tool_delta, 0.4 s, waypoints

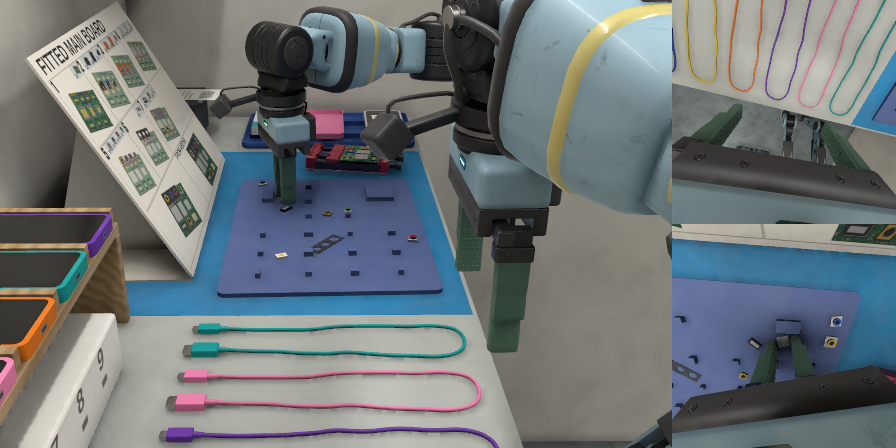R -74 408 1015, 1 100 1, -33 0 94, 21. L 114 284 501, 0 100 0, -4 0 100, 110. Base. Camera 426, 0 41 91, 100 0 0

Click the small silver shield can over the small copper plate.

R499500501500500500497 L500499500 B500500500
